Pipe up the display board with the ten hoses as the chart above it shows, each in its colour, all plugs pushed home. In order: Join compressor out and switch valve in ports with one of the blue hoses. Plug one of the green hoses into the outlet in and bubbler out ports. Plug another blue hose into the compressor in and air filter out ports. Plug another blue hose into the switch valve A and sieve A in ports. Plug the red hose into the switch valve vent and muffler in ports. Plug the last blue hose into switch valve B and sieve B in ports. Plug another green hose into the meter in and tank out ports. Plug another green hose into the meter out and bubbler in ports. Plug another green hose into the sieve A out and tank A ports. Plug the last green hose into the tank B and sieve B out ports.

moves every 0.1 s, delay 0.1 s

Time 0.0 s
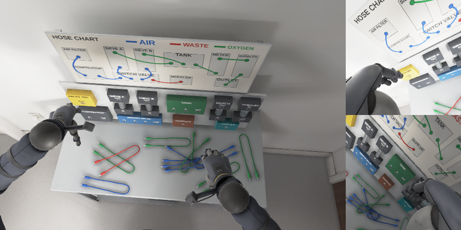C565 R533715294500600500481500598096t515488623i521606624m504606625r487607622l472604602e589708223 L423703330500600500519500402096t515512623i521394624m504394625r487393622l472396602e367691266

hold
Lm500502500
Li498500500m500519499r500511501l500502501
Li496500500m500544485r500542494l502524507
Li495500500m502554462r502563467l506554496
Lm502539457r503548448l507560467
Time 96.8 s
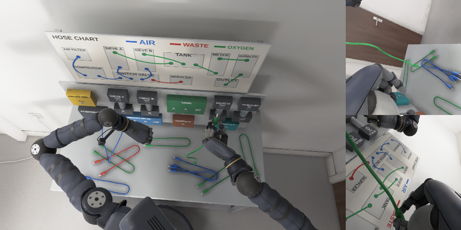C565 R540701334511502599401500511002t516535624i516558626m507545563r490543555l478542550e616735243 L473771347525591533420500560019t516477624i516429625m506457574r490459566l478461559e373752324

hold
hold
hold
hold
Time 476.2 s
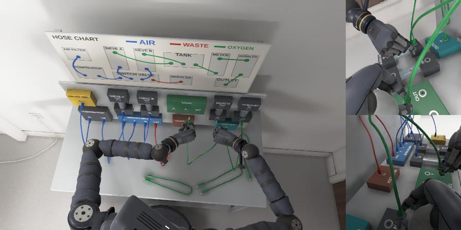C565 R562801366504561579400500505000t515538623i516561625m507545563r490543556l478542550e614770256 L522782366513532594401500513000t515464625i516442625m507455563r490457556l478459551e414780333

R499515510499498500500
R498519514499498500500
R499517515
R499512514499499500500
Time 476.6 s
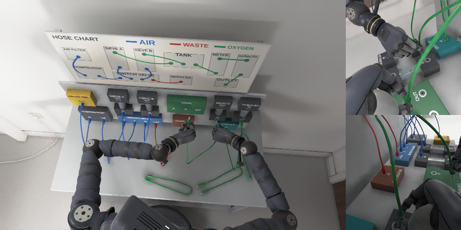C565 R561807370502563578400500502000t515538623i516561625m507545563r490543556l478542550e612773260 L522782366513532594401500513000t515464625i516442625m507455563r490457556l478459551e414780333

R500506510
R500502507
R501500506e499498505
R500500505
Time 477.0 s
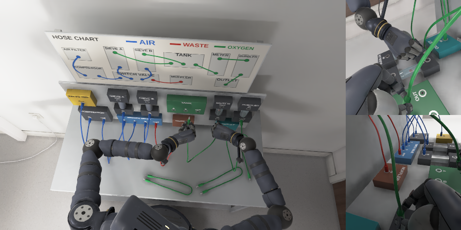C565 R561810375501563578400500502000t515538623i516561625m507545563r490543556l478542550e610776265 L522782366513532594401500513000t515464625i516442625m507455563r490457556l478459551e414780333

hold
Rt504526488i506471486
hold
hold
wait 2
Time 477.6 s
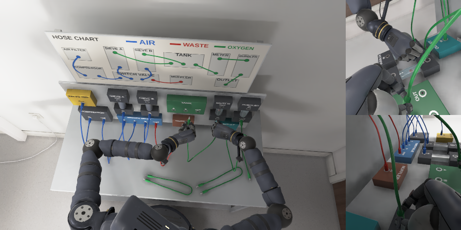C565 R561810376502563578400500502000t515538623i516561625m507545563r490543556l478542550e610776266 L522782366513532594401500513000t515464625i516442625m507455563r490457556l478459551e414780333

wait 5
R500499501 Lt505471486
R500499502
R500499503
R500499504
R500500504
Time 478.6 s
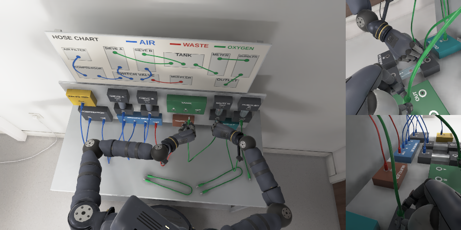C565 R561810377502563578400500502000t515538623i516561625m507545563r490543556l478542550e609776267 L522782366513532594401500513000t516464624i516442625m507455563r490457556l478459551e414780333

R500500503
hold
hold
hold
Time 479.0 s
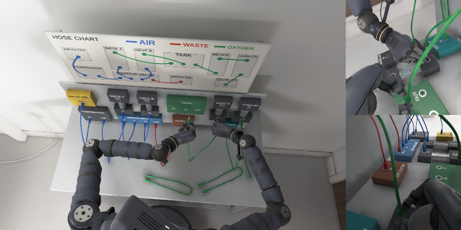C565 R561809378502563578400500502000t515538623i516561625m507545563r490543556l478542550e609776267 L522782366513532594401500513000t516464624i516442625m507455563r490457556l478459551e414780333

hold
hold
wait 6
R500501500502500500500
R500501500504501500500
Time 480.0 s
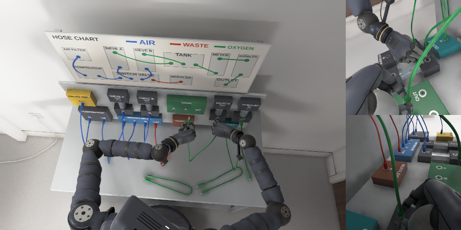C565 R561810378502562578400500502000t515538623i516561625m507545563r490543556l478542550e609776267 L522782366513532594401500513000t516464624i516442625m507455563r490457556l478459551e414780333

R501501504
R502500508
R502500509501500499500
R502500510
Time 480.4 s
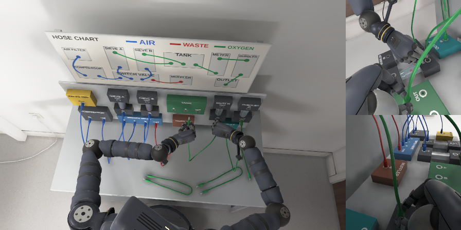C565 R562810379502560580400500502000t515538623i516561625m507545563r490543556l478542550e608777267 L522782366513532594401500513000t516464624i516442625m507455563r490457556l478459551e414780333

R503500511501501500500
R504500513t503525489 Lt503471487
R505500515
R505500515t502527487i505472487
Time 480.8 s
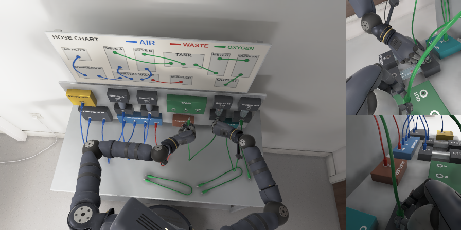C565 R562810380502560580400500502000t517538623i516560625m507545563r490543556l478542550e607778269 L521782365513532594401500513000t516464624i516442625m507455563r490457556l478459551e414780333

hold
R504501510
R502501504
R500501499500500500500
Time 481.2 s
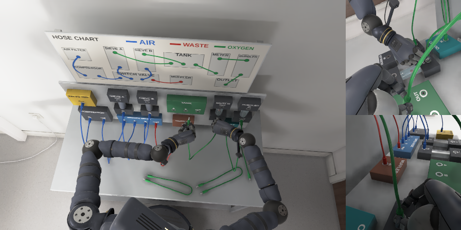C565 R562809381502560580400500502000t518539623i517561625m507545563r490543556l478542550e607778270 L521782365513532594401500513000t516464624i516442625m507455563r490457556l478459551e414780333

R499501498
R499501498
hold
hold
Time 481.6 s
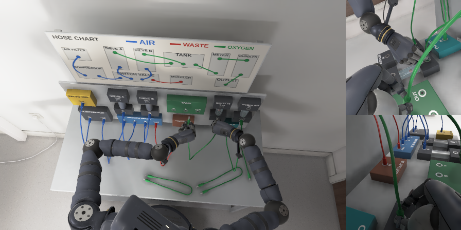C565 R562810381502560580400500502000t516539623i517561625m507545563r490543556l478542550e608778268 L522782366512532594401500513000t516464624i516442625m507455563r490457556l478459551e414780334

hold
hold
hold
Rt504526488
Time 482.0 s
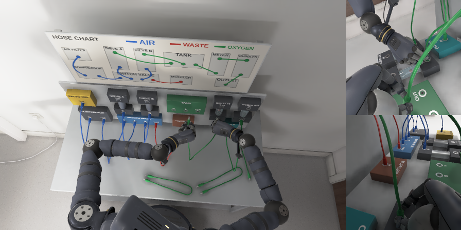C565 R562810381502560580400500502000t516539623i517561625m507545563r490543556l478542550e608778268 L522782366513532594401500513000t516464624i516442625m507455563r490457556l478459551e414780333

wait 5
Rt502514495i501485495
Rt500501500i500499500
Rt500499500i500501500
Rt501498500i501502500
Rt501497500i501503500
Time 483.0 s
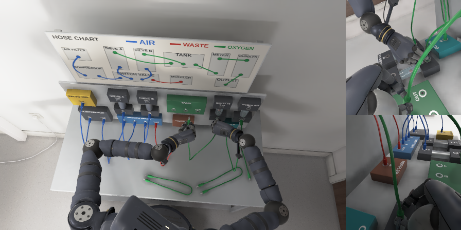C565 R562810380502560580400500502003t515536624i516563626m507545563r490543556l478542550e608778268 L522782366513532594401500513000t516464624i516442625m507455563r490457556l478459551e414780333

Rt500490500i500508500m500499503r500499502l500499501
Rt499488500i499507500m500500506r500496503l501497503
Ri498503500m500500506r500499505l500498504
Ri499500500m499500506r500499503l500500505
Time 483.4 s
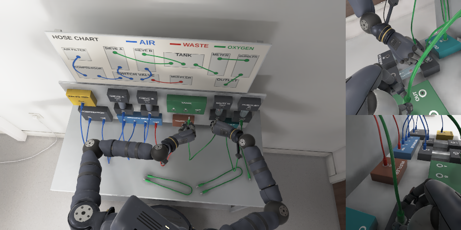C565 R562810380502560580400500502016t515526624i516570626m507544567r490540558l478540553e608778268 L522782366513532594401500513000t516464624i516442625m507455563r490457556l478459551e414780333

Rm499499505r500500506l501500505
Rt500499501m500500502l501499504
Rm500500502r500500504l501499503
R500498499
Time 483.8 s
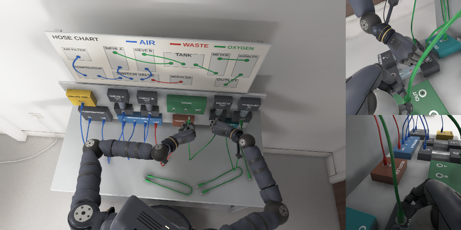C565 R562810380502560580400500502019t515523624i515570626m506544573r490540565l479539559e608778268 L522782366513532594401500513000t516464624i516442625m507455563r490457556l478459551e414780333

R500495498
R500491495m500500501
R500485493
R501479490
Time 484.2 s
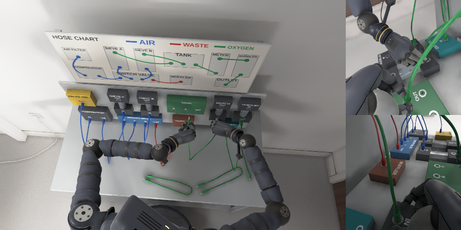C565 R562806378502560580400500502019t515523625i515570626m506543574r490540566l479539560e609776267 L522782366513532594401500513000t516464624i516442625m507455563r490457556l478459551e414780333

R502473486499500500500e510483489
R503470479498500500500 L501500500499500500500
R503469473496500500500 L504499501496500500500
R500470465493500500500 L508497501491499501500e511488506
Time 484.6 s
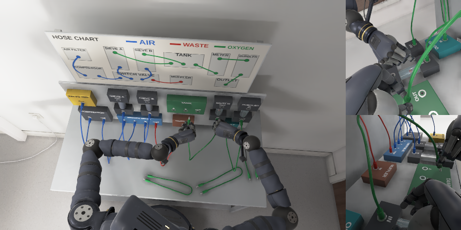C565 R563794370502562578400501502019t515523625i515570626m506543574r490540566l479539560e614768261 L522783367512535593401500513000t516464624i516442625m507455563r490457556l478459551e415779334

R496471458490500500500 L513496502486498502500
R492473452487499501500 L516496503483498502500
R488476449485499501500 L517497503482498502500
R486476447484500501500 L514497502484498501500
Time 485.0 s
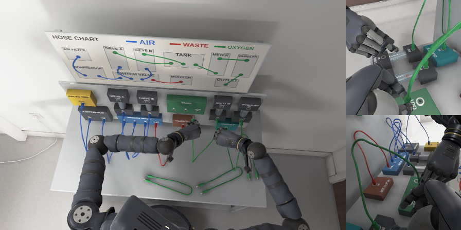C565 R560783349502575566400500502019t515523625i515570626m506543574r490540566l479539560e618759251 L529782367508556583401500510000t516464624i516442625m507455563r490457556l478459551e424773337

R486476446484500500500 L509497501489498501500
R487478449484500500500 L505498500494499501500
R488481456486499501500 L502499500497500500500
R491485466489499501500 L500500500
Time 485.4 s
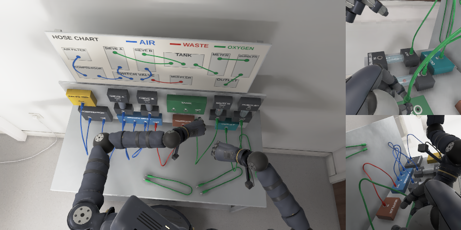C565 R555775329502586551400501502019t515523625i515570626m506543574r490540566l479539560e619754245 L531782367506565576400500508000t516464624i516442625m507455563r490457556l478459551e428770338

R494490477492500500500
R496494487495500500500
hold
hold
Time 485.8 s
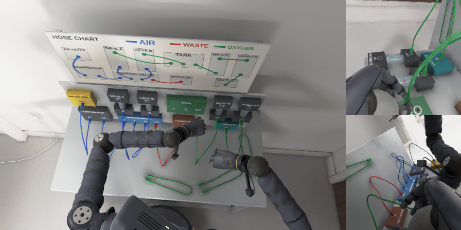C565 R553771320502591542400501502019t515523625i515570626m506543574r490540566l479539560e620752242 L531782367507565576400500509000t516464624i516442625m507455563r490457556l478459551e428770338

R500500500
hold
L500502502
L501507505
L502513508
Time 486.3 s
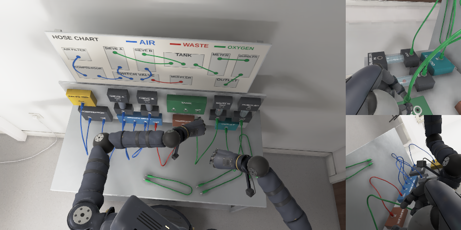C565 R553771320501591542400501502019t515523625i515570626m506543574r490540566l479539560e620752243 L531782368507565576400500509000t516464624i516442625m507455563r490457556l478459551e428770338

L504518512
L504517514
L503514514
L502510512
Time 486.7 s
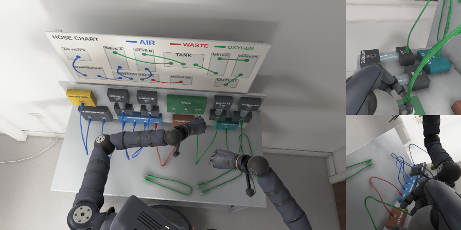C565 R553771320501591542400501502019t515523625i515570626m506543574r490540566l479539560e620752243 L533789373507565576400500509000t516464624i516442625m507455563r490457556l478459551e428773337

L501505509
L501501506
L500500505
L500499503
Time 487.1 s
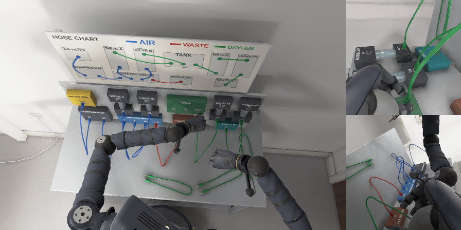C565 R553771320501591542400501502019t515523625i515570626m506543574r490540566l479539560e620752243 L533792377507565576400500509000t516464624i516442625m507455563r490457556l478459551e429774336

L500499502
hold
hold
Lt502471487
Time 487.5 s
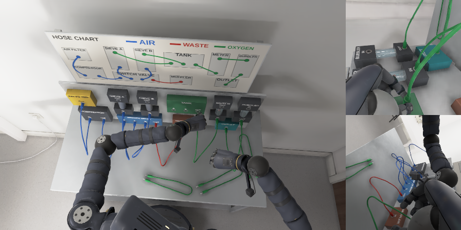C565 R553771320501591542400501502019t515523625i515570626m506543574r490540566l479539560e620752243 L534791378507565576400500509000t516464624i516442625m507455563r490457556l478459551e429774337

hold
hold
hold
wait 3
L499501500
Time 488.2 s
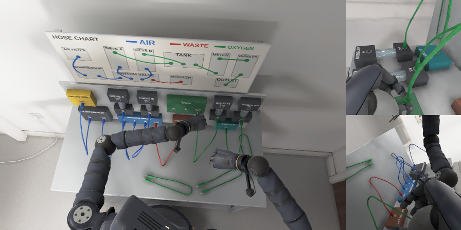C565 R553771320501591542400501502019t515523625i515570626m506543574r490540566l479539560e620752243 L534791378507565576400500509000t515464624i516442625m507455563r490457556l478459551e429774337

L499501501
L499501502
L499500503
L500500503
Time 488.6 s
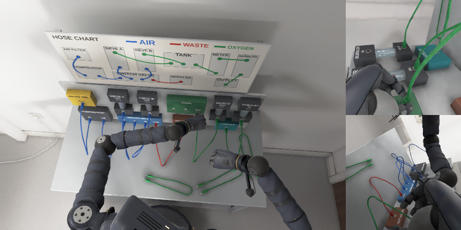C565 R553771320501591542400501502019t515523625i515570626m506543574r490540566l479539560e620752243 L533792378507565576400500509000t515464624i516442625m507455563r490457556l478459551e429774336

L500499503
L500499502
hold
hold
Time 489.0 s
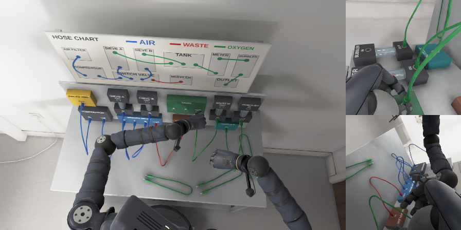C565 R553771320501591542400501502019t515523625i515570626m506543574r490540566l479539560e620752243 L533792379507565576400500509000t515464624i516442625m507455563r490457556l478459551e429774337

hold
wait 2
L499501500
hold
hold
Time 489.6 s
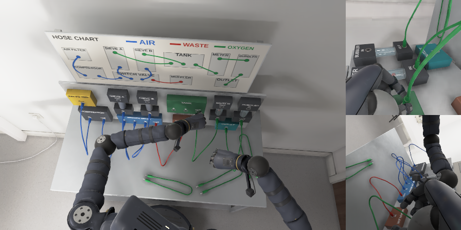C565 R553771320501591542400501502019t515523625i515570626m506543574r490540566l479539560e620752243 L533792379507565576400500509000t514464624i516442625m507455563r490457556l478459551e429774337

hold
hold
hold
Lt505471487
L500500501500499500500
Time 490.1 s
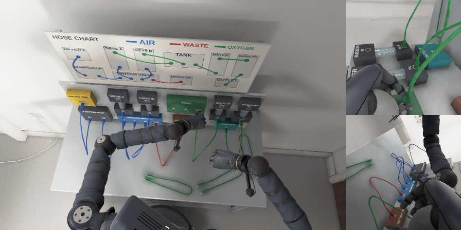C565 R553771320501591542400501502019t515523625i515570626m506543574r490540566l479539560e620752243 L533792379507565576400500509000t514464624i516442625m507455563r490457556l478459551e429774337

L501499501499497500500
L502499501497494500500
L501499504498495500500
L499500508
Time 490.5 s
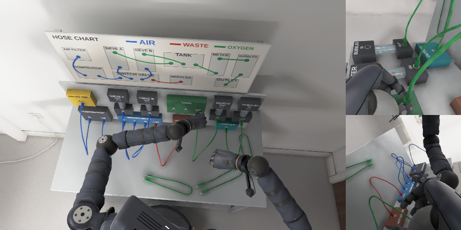C565 R553771320501591542400501502019t515523625i515570626m506543574r490540566l479539560e620752243 L534792380502567574400500503000t515464624i516442625m507455563r490457556l478459551e431774336

L497500510
L497501512
L497502513500499501500
L496502515501498501500
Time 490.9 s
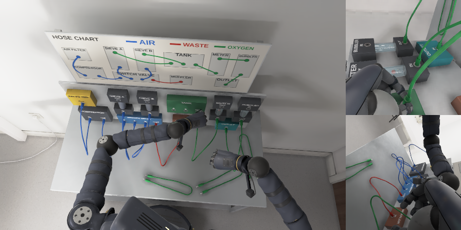C565 R553771320501591542400501502019t515523625i515570626m506543574r490540566l479539560e620752242 L534792381503567574400500503000t516464624i516442625m507455563r490457556l478459551e431773337

L496502516
L496503517
L495503517t501470486i505528487
R499502505499500500500 L496503513
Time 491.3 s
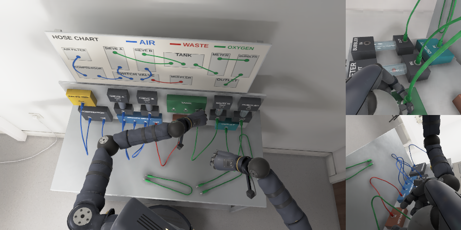C565 R553771319501591542400501502019t515523625i515570626m506543574r490540566l479539560e620752242 L534791383502566575400500503000t517464624i516442625m507455563r490457556l478459551e432773337

L497502506500499500500
L499501500500500500500
L500501499499500500500
R499500501 L499500498
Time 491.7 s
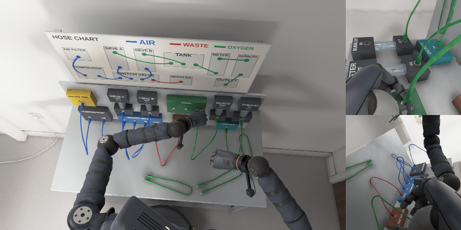C565 R553771320501591542400501502019t515523625i515570626m506543574r490540566l479539560e620752243 L534791382502567574400500503000t516464624i516442625m507455563r490457556l478459551e432773337

hold
hold
Lt505470486i505529485
hold
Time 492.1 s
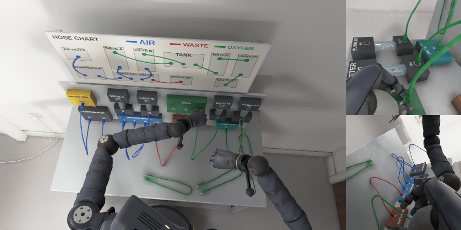C565 R553771320501591542400501502019t515523625i515570626m506543574r490540566l479539560e620752243 L534791382502567574400500502000t515464624i516441625m507455563r490457556l478459551e432773337

L500500499
hold
Lt503483494i502517494
Lt500498500i500502500
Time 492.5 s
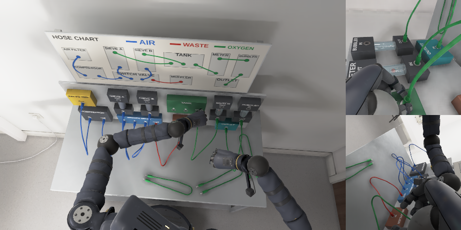C565 R553771320501591542400501502019t515523625i515570626m506543574r490540566l479539560e620752243 L534791382502567574400500502000t515464624i516441625m507455563r490457556l478459551e432773337

Lt500501500i500499500
Lt500502500i500498500
Lt500503499i500497499
Lt501507499i500493499m500500502r500501502l500501501
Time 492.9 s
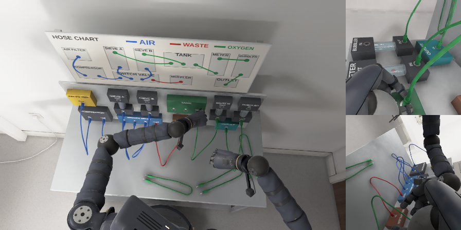C565 R553771320501591542400501502019t515523625i515570626m506543574r490540566l479539560e620752243 L534792382502567574400500503005t514467624i516439626m507455563r490457556l478459551e432773337

Lt500510500i499490500r500503503l500501503
Lt500508500i499493500m500502507r500502506
Lm500502508r500500504l501501505
Lm499500506r500500503
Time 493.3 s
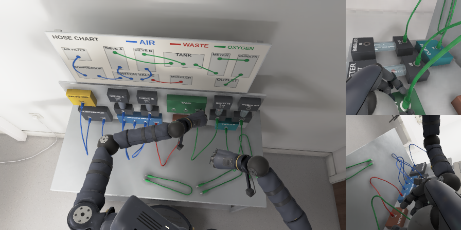C565 R553771320501591542400501502019t515523625i515570626m506543574r490540566l479539560e620752243 L534792382502567574400500503018t515476624i515430625m507457570r490459561l478460555e432773337

Lm499499504r500500502l500500503
Lr500500502l500500502
L499498499r500500502
L499495498r500500502
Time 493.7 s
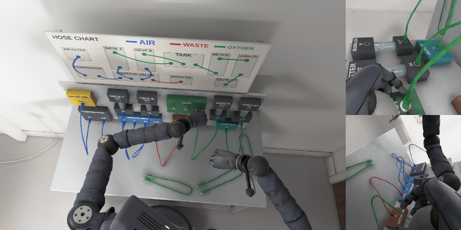C565 R553771320501591542400501502019t515523625i515570626m506543574r490540566l479539560e620752243 L534791382502567574400500503019t515477624i515429625m506457574r490459564l478460558e432773337

L499491496l501500501
L498485493r500500501
L496478489e496488504
L492472485e493484505
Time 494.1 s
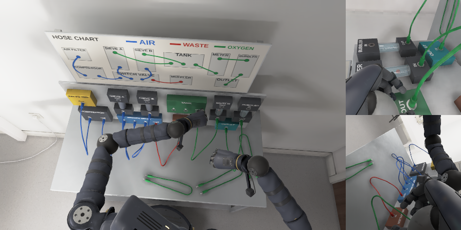C565 R553771320501591542400501502019t515523625i515570626m506543574r490540566l479539560e620752243 L533786380502567574400500503019t515477624i515429625m506457574r490459566l479461559e432772337

L484471482499501500500
L474473480497502500500
L461479480496503500500
L450487479494505500500
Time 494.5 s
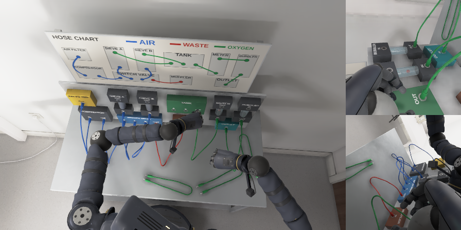C565 R553771320501591542400501502019t515523625i515570626m506543574r490540566l479539560e620752243 L523774370504569572400501505019t515477624i515429625m506457574r490459566l479461559e422765339

L442493479492506501500
L437497480491507502500
L435498480491507502500
L436499479491507502500
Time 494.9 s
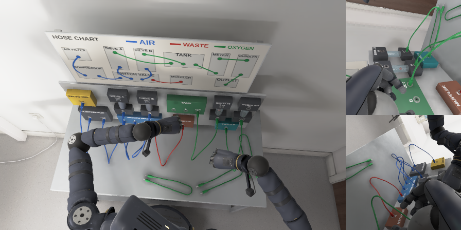C565 R553771320501591542400501502019t515523625i515570626m506543574r490540566l479539560e620752243 L500772362509576564401500514019t515477624i515429625m506457574r490459566l479461559e403765335

L436499479491507502500
L436499479491507502500
L435499479491507502500
L435499479491508503500
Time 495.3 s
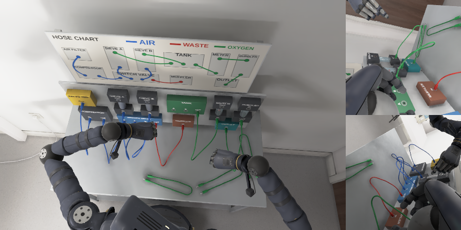C565 R553771320501591542400501502019t515523625i515570626m506543574r490540566l479539560e620752243 L470772351514584552403500526019t515477624i515429625m506457574r490459566l479461559e371762317

L439499481491507503500
L447499483492506502500
L458499487494505502500
L471499491496503502500
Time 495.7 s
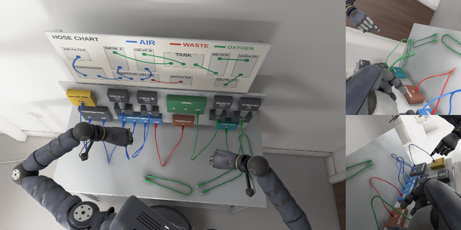C565 R553771320501591542400501502019t515523625i515570626m506543574r490540566l479539560e620752243 L447771343516589542406500535019t515477624i515429625m506457574r490459566l479461559e355756298

L483500495497502501500
L492500499
hold
L500500500
